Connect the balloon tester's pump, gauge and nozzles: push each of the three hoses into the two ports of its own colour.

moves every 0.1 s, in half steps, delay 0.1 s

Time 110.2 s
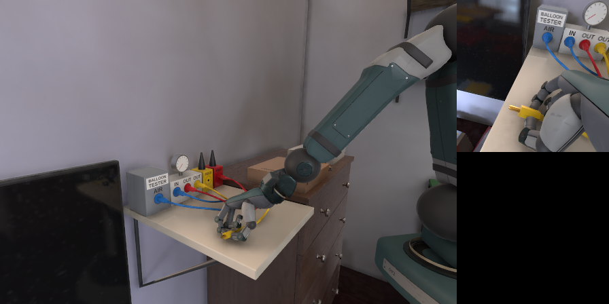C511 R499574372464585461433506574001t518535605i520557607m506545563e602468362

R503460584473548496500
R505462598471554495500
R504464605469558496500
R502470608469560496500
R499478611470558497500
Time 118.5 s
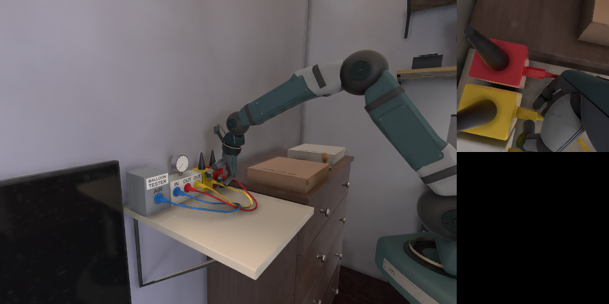C511 R485567446427568489558569542011t517529606i517566607m507544575e575481388

R525474481
R526454479502496501500i499499500
R529438477504490500500i500499500m500500498
R538430468507476499500
R550430458513462497500
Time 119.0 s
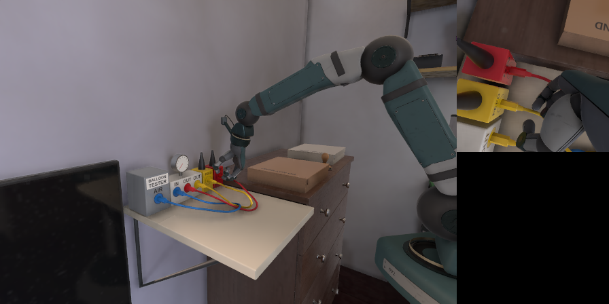C511 R492556440427568487556569547010t517530606i517565608m506544576e583476382

R551440456515458496500
R545454462514464498500
R528472474510474498500
R512488488
hold
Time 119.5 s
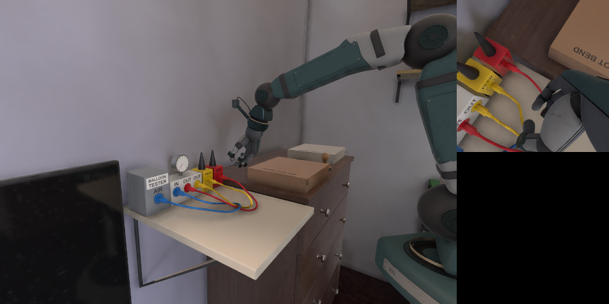C511 R503545431435571474540561568010t517530606i517565608m506544575e597469372

hold
hold
hold
hold
hold
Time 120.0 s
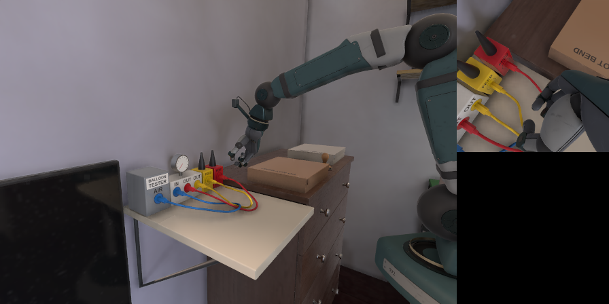C511 R503545431435571474540561568010t517530606i517565608m506544575e597469371

hold
hold
hold
hold
hold
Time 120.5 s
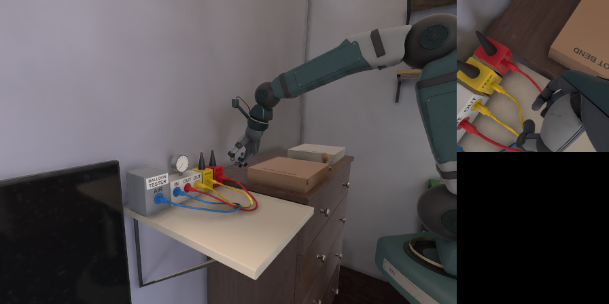C511 R503545431435571474540561568010t517530606i517565608m506544575e597469372

done
